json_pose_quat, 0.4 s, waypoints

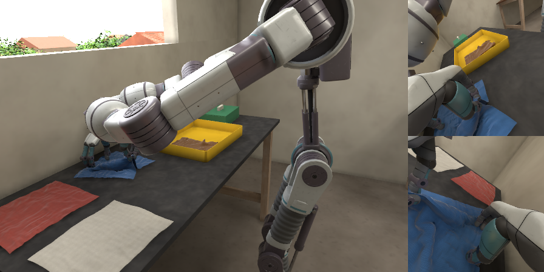R 844 52 22, -1 0 -100, 18 98 0, 70, tips 21 13 154, 30 103 155, 6 103 154. L 663 62 69, 0 -1 -100, 23 97 -1, 0, tips 23 -45 151, 29 -65 153, 7 -58 153. Base. Camera 22 1040 565, 28 -90 -35, -96 -29 -3
{"right": {"position": [0.844, 0.052, 0.022], "rotation": [0.004, -0.092, -0.996, 0.000], "gripper": 0.070, "thumb": [0.021, 0.013, 0.154], "index": [0.030, 0.103, 0.155], "middle": [0.006, 0.103, 0.154]}, "left": {"position": [0.663, 0.062, 0.069], "rotation": [0.002, 0.118, 0.993, -0.004], "gripper": 0.000, "thumb": [0.023, -0.045, 0.151], "index": [0.029, -0.065, 0.153], "middle": [0.007, -0.058, 0.153]}, "base": [0.000, 0.000, 0.000]}

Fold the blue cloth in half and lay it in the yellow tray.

{"right": {"position": [0.844, 0.052, 0.018], "rotation": [0.005, -0.092, -0.996, 0.000], "index": [0.029, 0.103, 0.155]}, "left": {"position": [0.662, 0.062, 0.069], "rotation": [-0.001, 0.118, 0.993, -0.006], "thumb": [0.024, -0.059, 0.146], "index": [0.029, -0.055, 0.148], "middle": [0.007, -0.053, 0.150]}}
